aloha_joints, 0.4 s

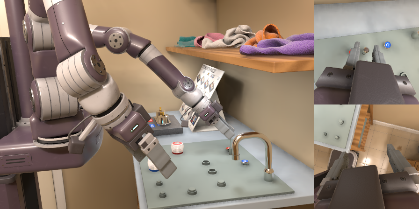R joints 68 2 23 123 50 46 -134, 276 -394 186, 50 23 -83, 43 -90 1, 94. L joints -17 6 82 47 52 0 -52, 580 26 89, 66 -21 -72, -30 -95 0, 33. Torso joints 712. Base. Camera 230 -970 423, 10 97 -21, 99 -12 -6
[-0.300, 0.110, 1.439, 0.826, 0.903, 0.006, -0.905, 0.35, 1.188, 0.028, 0.401, 2.152, 0.874, 0.807, -2.331, 1.00, 0.712, 0.000, 0.000, 0.000]

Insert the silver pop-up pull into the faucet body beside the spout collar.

[-0.299, 0.113, 1.433, 0.830, 0.902, 0.006, -0.906, 0.00, 1.188, 0.028, 0.401, 2.152, 0.874, 0.807, -2.331, 1.00, 0.712, 0.000, 0.000, 0.000]
